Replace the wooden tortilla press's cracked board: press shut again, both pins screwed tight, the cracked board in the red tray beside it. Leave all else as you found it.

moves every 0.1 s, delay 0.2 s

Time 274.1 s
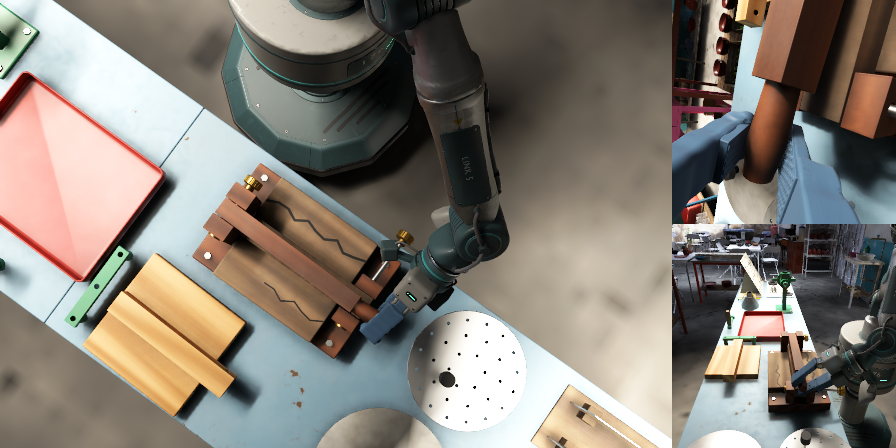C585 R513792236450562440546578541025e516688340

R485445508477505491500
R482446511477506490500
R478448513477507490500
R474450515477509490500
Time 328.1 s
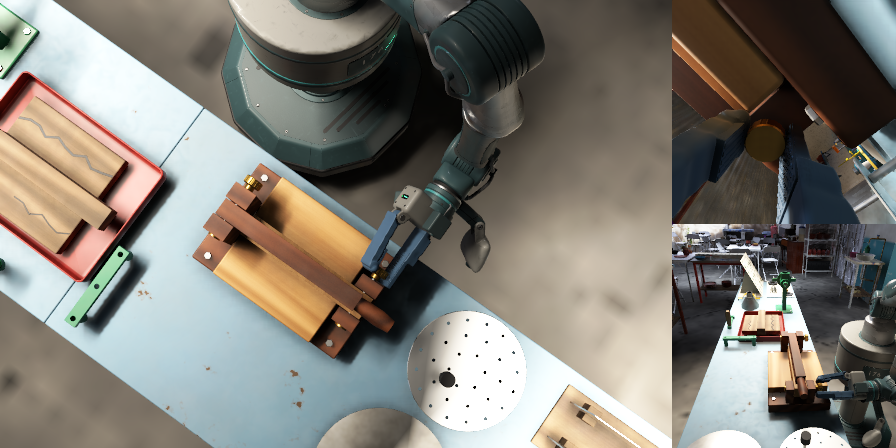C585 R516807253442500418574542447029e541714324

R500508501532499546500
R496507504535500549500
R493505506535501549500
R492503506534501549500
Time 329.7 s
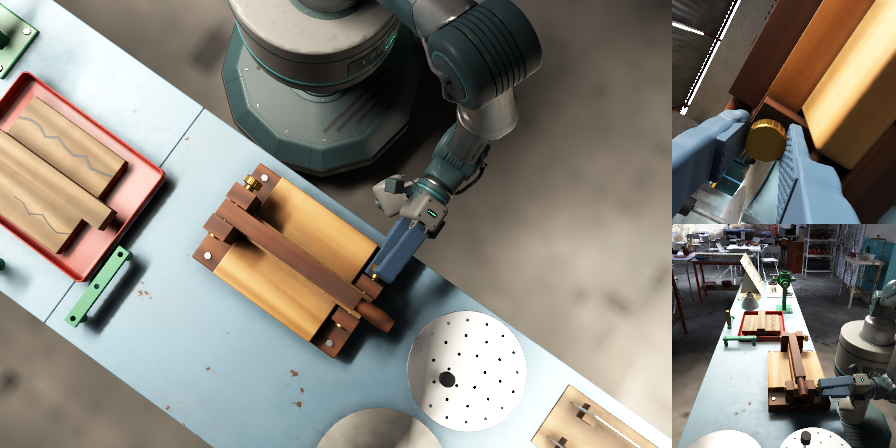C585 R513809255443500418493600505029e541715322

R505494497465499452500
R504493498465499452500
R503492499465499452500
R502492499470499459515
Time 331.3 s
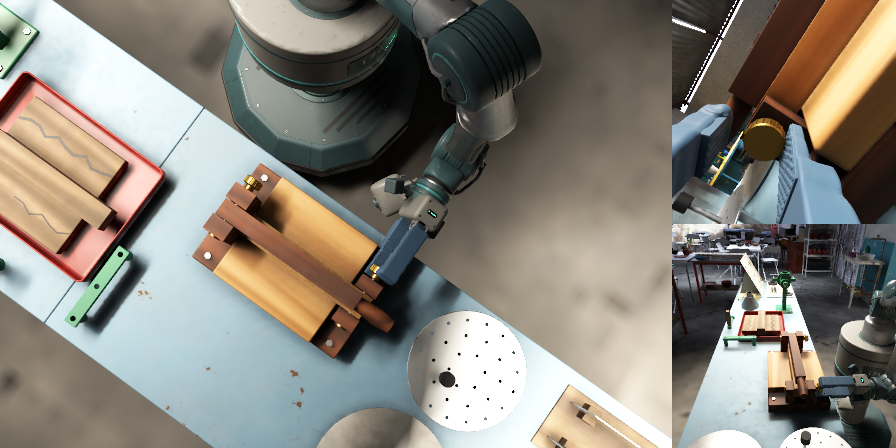C585 R513809256443500418472594519029e541715322

R500499501500500500500
R500499501497500497500
R503499500485500480500
R506498499472499461500
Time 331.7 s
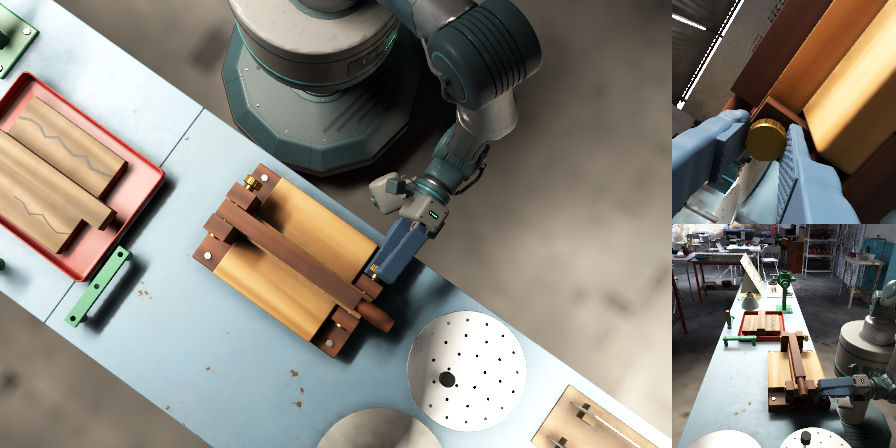C585 R513809256443500418473594519029e541715322

R507497499466499453500
R507495499465499451500
R507494500465499451500
R506493500465499451500
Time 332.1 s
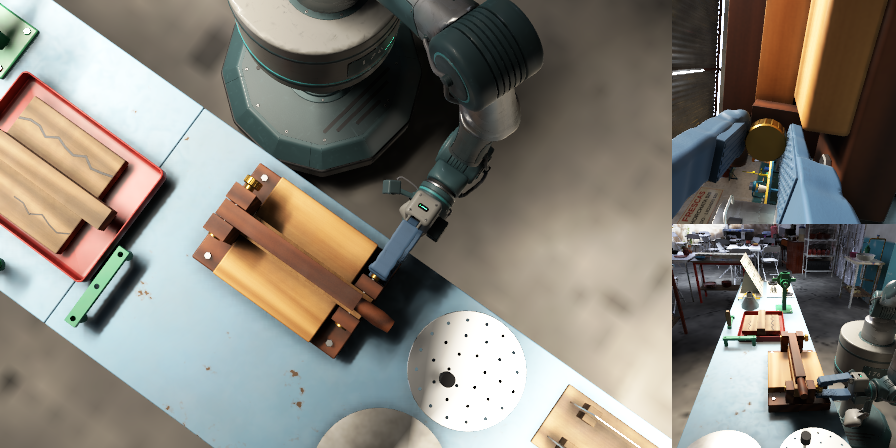C585 R515809254442500418528594480029e541715323

R505492501465498452500
R504492502467498455500
R503494503479499472500
R503497503492499490500
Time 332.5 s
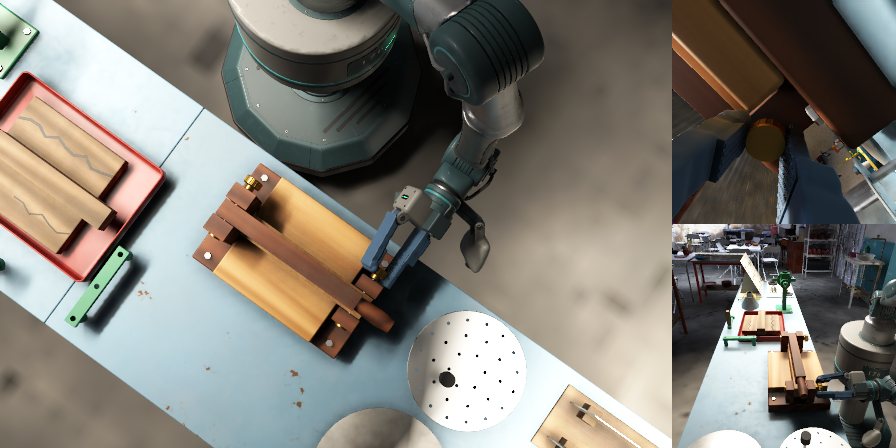C585 R516806253442500418574542448029e541714324

hold
hold
R503503501514499520515
R503508499529500540500
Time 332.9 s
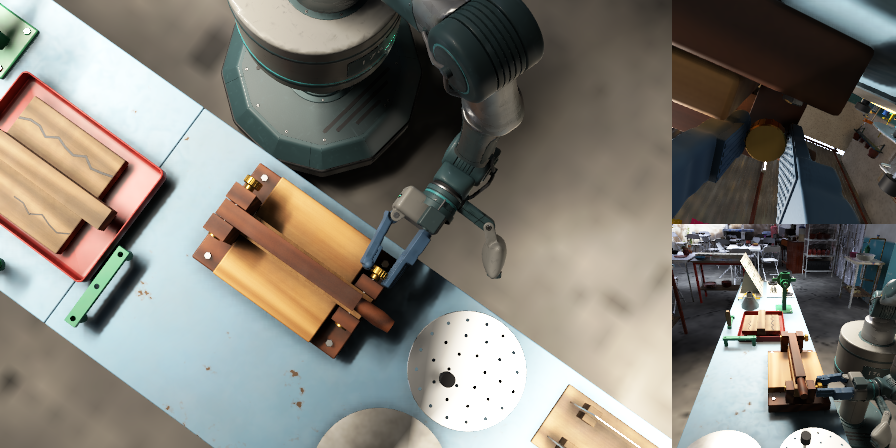C585 R516805253442499418581513443029e541713324

R501509500535500549500
R496508503535500549500
R492505506534500548500
R492503506534501548500
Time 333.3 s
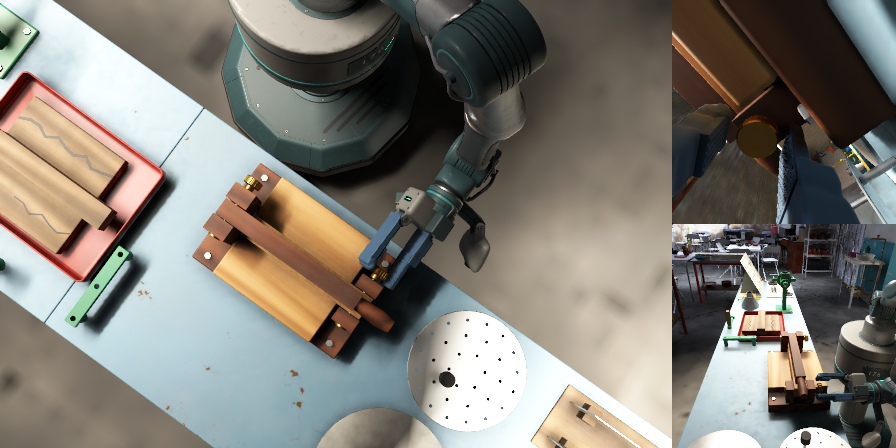C585 R517809253443499418556573461044e542716322

R492499506534501548500
R493496506532501545475
R495496504520501528500
R498498502507500510500
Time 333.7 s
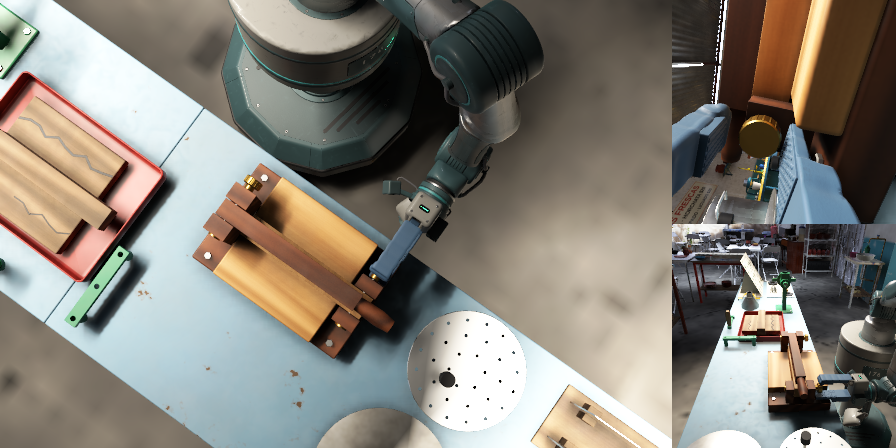C585 R513810255443500418489599507044e541716322

hold
R500499501
hold
R500499501497500496500
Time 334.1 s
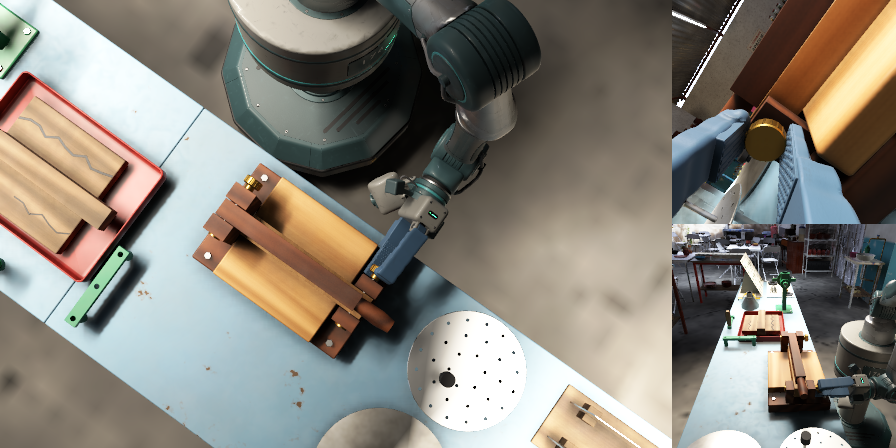C585 R513809256443500418472594519029e540715322

R503499499485500480500
R505498498472500462500
R506497497466500453500
R506495497465499452500
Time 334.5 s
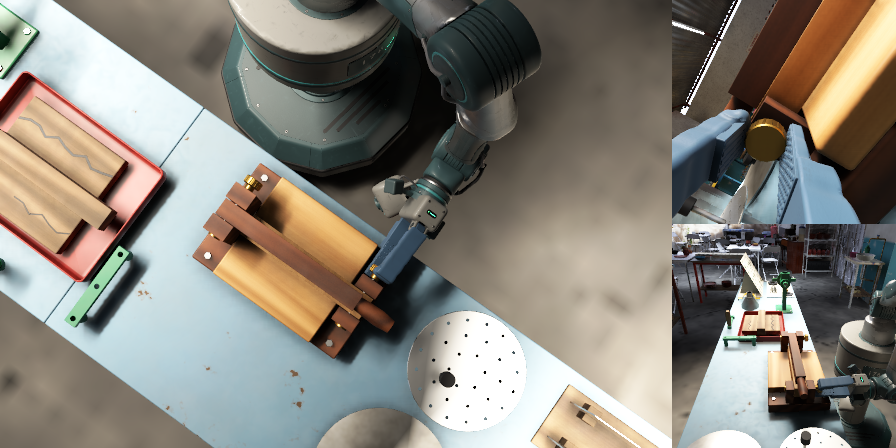C585 R513809255443500418484598511029e541715322

R505494498465499452500
R504493498465499452500
R503492499465498452500
R502493500470498458515
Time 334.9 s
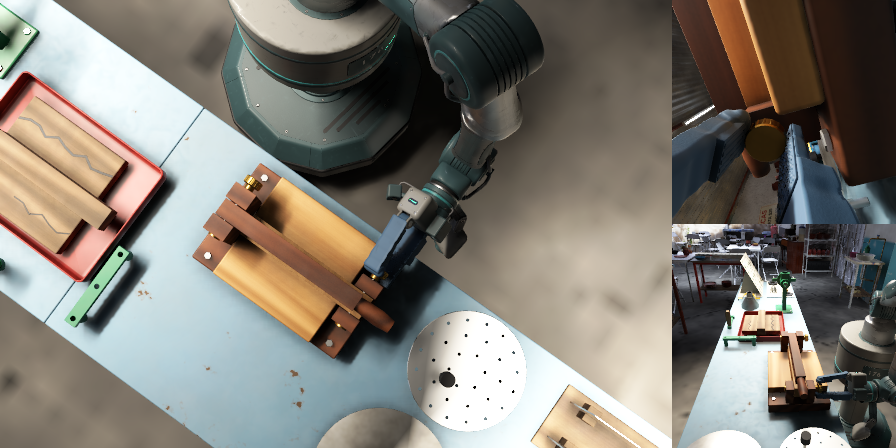C585 R515808253442500418559570458029e541714323

R503499500494499492500
R503506499520499529500
R502509500533499547500
R496508504535500550500
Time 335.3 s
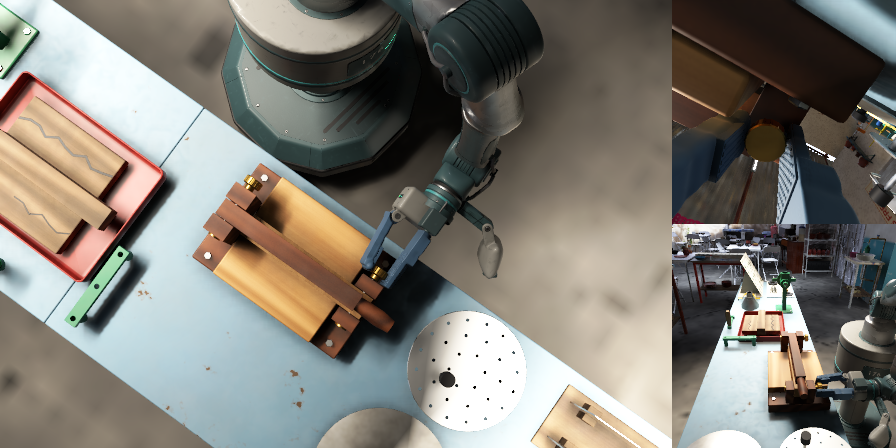C585 R516806253442500419578528444029e541713324

R493505506534500549500
R492503506534500548500
R492499507534501548500
R492496506532501545475
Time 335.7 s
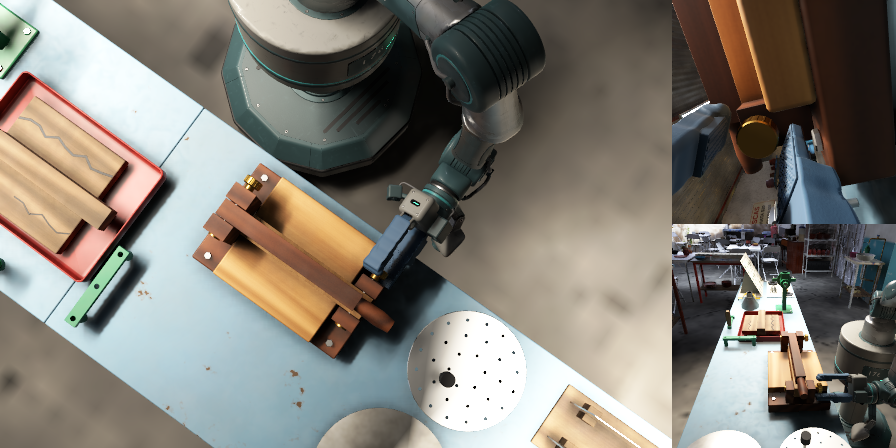C585 R515810254443499418524595482044e542717321

R495495504520501528500
R498497502507501510500
hold
R501499501497500496500
